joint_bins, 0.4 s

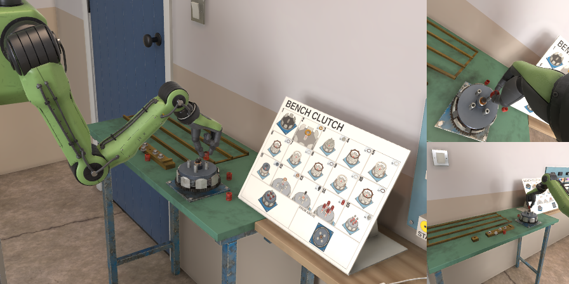R joints 14 -4 115 -91 -4, 527 -127 119, 2 2 -100, 100 7 2, 4, tips 15 34 124, 16 61 125, 7 45 63, -10 42 56. Torso joints 714. Base. Camera -138 -1597 844, 39 83 -40, 91 -42 1

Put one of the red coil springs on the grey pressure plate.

125 128 124 135 126 0 128 128 128 128 128 128 128 128 128 128 128 128 128 128 128 128
